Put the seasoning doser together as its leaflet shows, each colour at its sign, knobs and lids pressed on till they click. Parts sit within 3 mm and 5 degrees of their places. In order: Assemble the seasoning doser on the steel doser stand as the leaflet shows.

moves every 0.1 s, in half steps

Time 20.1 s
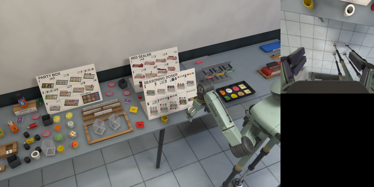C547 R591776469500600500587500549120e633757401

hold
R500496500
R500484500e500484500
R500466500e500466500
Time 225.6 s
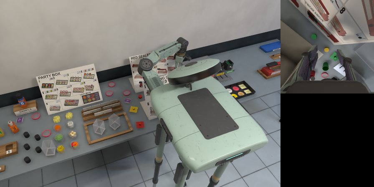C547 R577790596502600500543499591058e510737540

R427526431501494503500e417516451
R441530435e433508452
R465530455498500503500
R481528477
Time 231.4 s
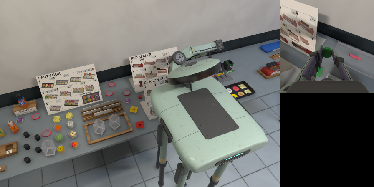C547 R611773620450572547568500573029e562728548

B497497500
B490490500
B479481500
B469472499
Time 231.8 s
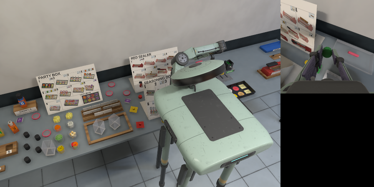C547 R617773617450573547569500573029e567728545

B464467499
B463467500
B468471500
B476478500
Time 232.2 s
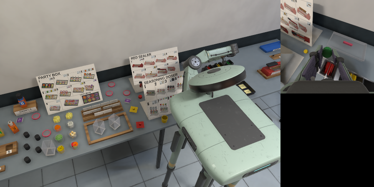C547 R636773607450572548569500573029e585728536

B487488500
hold
R496500502
hold
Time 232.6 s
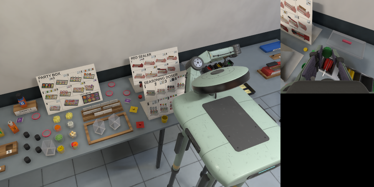C547 R638773607450572547569500573029e590728534

hold
hold
hold
hold
R517502492506504506500
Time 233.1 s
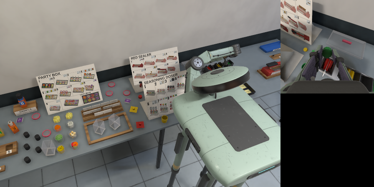C547 R638773607450572547569500573029e589728534

R537506483512508512500
R561510474518512516500
R576514469522516521500
R585520465526518523500e571510488
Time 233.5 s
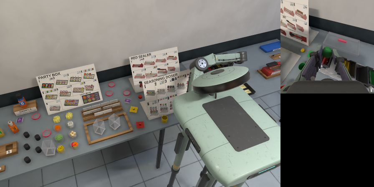C547 R649775602447560560575500567029e598729533

R589524466527518521500e578516485
R590528469528518520500e579526483
R592534470528518520500e583536481
R592538472531518519500e584544479
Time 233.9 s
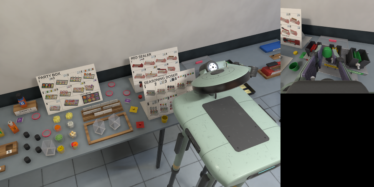C547 R669781595448538576583500556029e615734530

R593540475530520516500e580548477
R591544479530522516500e578552473
R590546480530522516500e576560469
R579544490528520512500e561556470
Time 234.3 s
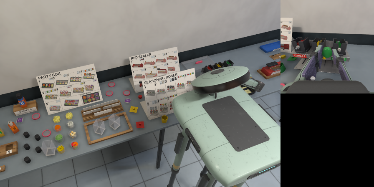C547 R688790591457513589590500544029e633746524

R564536499523518509500
R540524511516512505500
R516514517508506503500e507528500
R502504515e493514507
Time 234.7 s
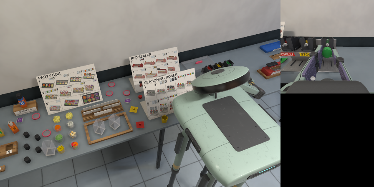C547 R698795593464500593593500536029e640755521

R497502508500502500500e494502506
Re498500503
hold
R500500500
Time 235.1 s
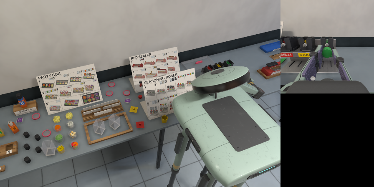C547 R697796593465500594594500535029e639756522

hold
hold
R494500513500500500490
R490500527500500500490
R485500535500500500490
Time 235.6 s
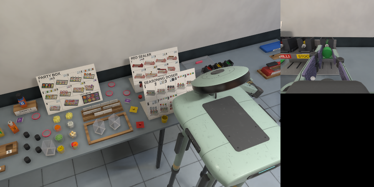C547 R696795597465500594594500535028e638756523

R485500535500502500500e481512519
R486500534
R488502530
R492500524
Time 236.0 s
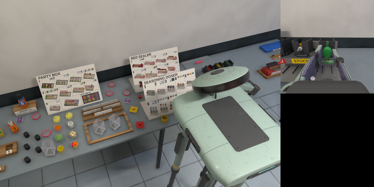C547 R693796604465500594594500535028e635758526

R494500517
R494500513
R496500510
R497500508
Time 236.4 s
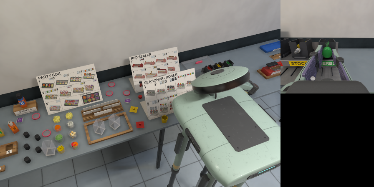C547 R692795606466500594594500534028e634759526

R499500506
R497500505e493510507
Re491516511
R497500505
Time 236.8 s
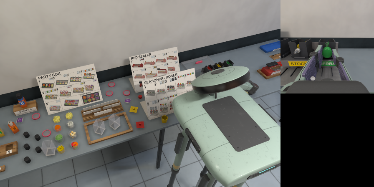C547 R692795607465500594594500535028e633760527

hold
hold
R495500511
R495500516
R492500521
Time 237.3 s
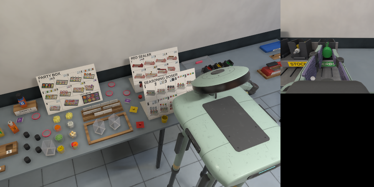C547 R692795607465500594594500535028e633761527

R491500523
hold
hold
R491500515
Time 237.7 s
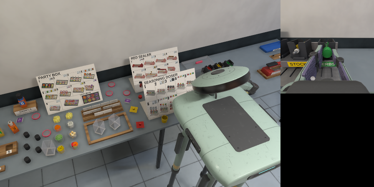C547 R693795607466500594594500534028e633761527

R493500512
R493500507
R494500506
hold
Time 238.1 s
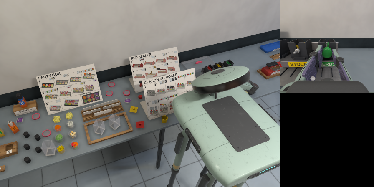C547 R692795607466500594594500534028e632761528

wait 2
R496500502
R498500499500498500514
R499500497
hold
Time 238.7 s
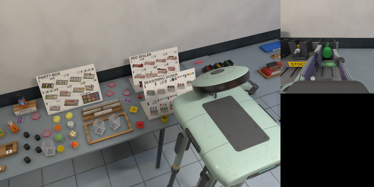C547 R692795607465500594594500535034e632761528

hold
hold
hold
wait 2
R506500483
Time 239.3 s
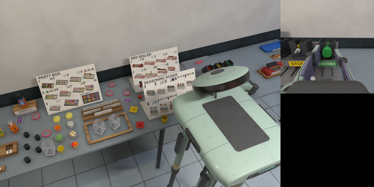C547 R692795606465500594594500535042e633761528

R512500465500500500516e510492492
R511494460498500499500e509486494
R502488466495498497500e499478497
R487480471484492492500
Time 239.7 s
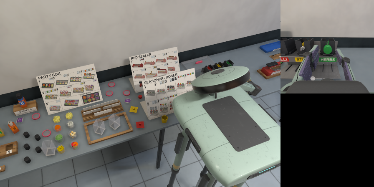C547 R694794599465502594594500535056e633758527

R475474473475488491500
R461470476470484488500
R451474481469482486500
R436474486469482486500e446460523
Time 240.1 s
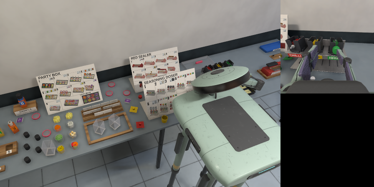C547 R687789594457524587590499544058e627750530

R424474490469482486500e435458526
R413474493470480484500e425462526
R406476496471478482500e418468527
R401476497473478483500e412474525
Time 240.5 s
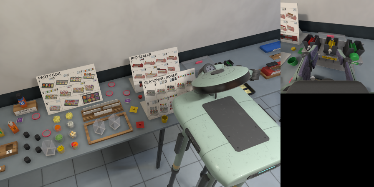C547 R669784591451546574583500556058e611742535

R397478500474480481500e404478523
R398482501475480480500e404484518
R398484501473478479500e404484511
R403490501473480479500e407472502
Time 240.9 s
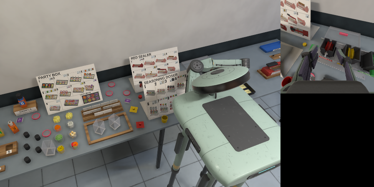C547 R648779591450566556574499567058e590738538

R409494503474482477500e411474496
R412496502475482475500
R415500501475482475500
R420502504477482476500
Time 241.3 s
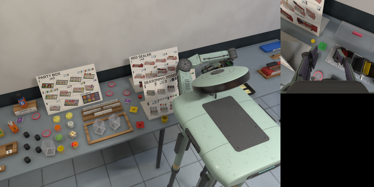C547 R630778590457582538565499576058e571736537

R421506505478482475500e420514493
R422508504479484473500e419510487
R423510502479484473500e419500478
R428514502479484473500e427506478
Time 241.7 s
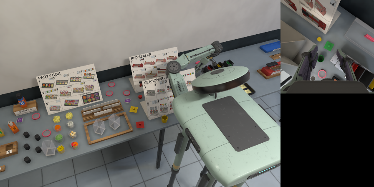C547 R613780591471594520556499583058e554738534

R429518505480484471500e425524480
R427530504481486470500e422544482
R431542505485486472500e428534476
R441556504487488475500e435522472
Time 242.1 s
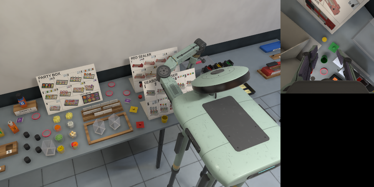C547 R598786591491599506546499589058e538744529

R456564503490490482500e452528479
R476554501495496490500
R490540501498498496500
R498518499
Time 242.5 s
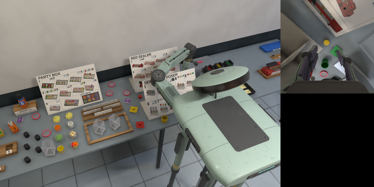C547 R592797592500600501542499591058e531750527

hold
hold
hold
hold
Re500482496
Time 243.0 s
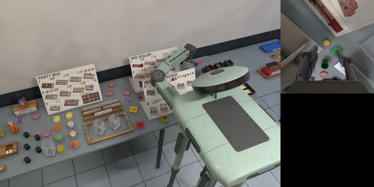C547 R592798592500600501542499591058e531750527

Re505456491
R500500500e509434485
Re513430482
Re518434483
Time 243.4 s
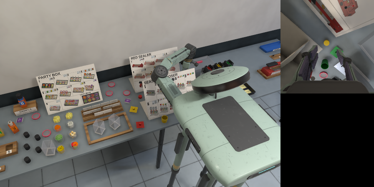C547 R592798592500600501541500591058e532739524

Re522436483
Re525438482
Re526446485
hold
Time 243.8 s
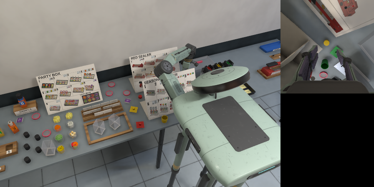C547 R592798592500600501541499591058e537726520

Re507488497
hold
hold
R500502500498500499486
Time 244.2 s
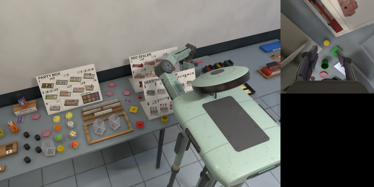C547 R592798592500600501542499591058e538724520

R500514500498492499500e494516506
R499530497500484500500e486530510
R499552497500476500500e479548515
R499564497500468500500e474566519
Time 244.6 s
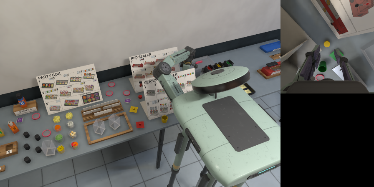C547 R592806591500600500529500596044e536730522

R499566497500470500500e474574519
R498560499500478500500e479568515
R498556499500488500500e485552509
R498550499
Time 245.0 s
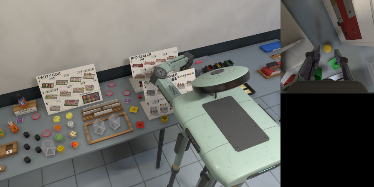C547 R592819591500600500515500599044e531744525

R501540498
R501530498500500500500
R500516500
R500506500
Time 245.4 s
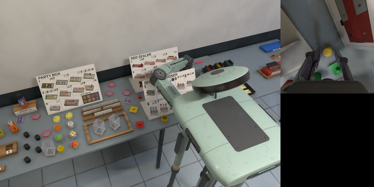C547 R592824591500600500515500599044e531748526

hold
R500500500500500500483
hold
hold
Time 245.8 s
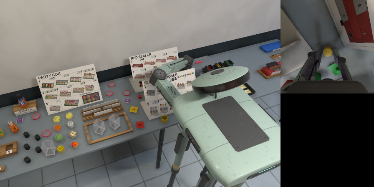C547 R592824591500600500515500599032e531748526

hold
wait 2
R500498500
R500486500
R500470500
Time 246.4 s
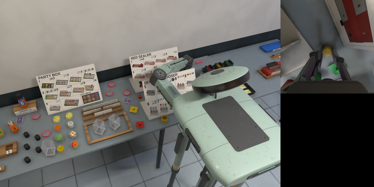C547 R592823591500600500515500599029e531747526

R500458500
R500454500e505476496
R500462500e505478496
R500476500e502486497
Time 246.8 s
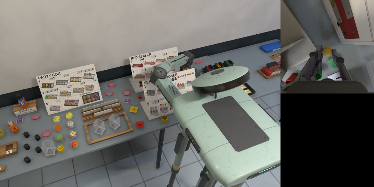C547 R592814591500600500515500599029e531743525

R500488500
hold
hold
hold
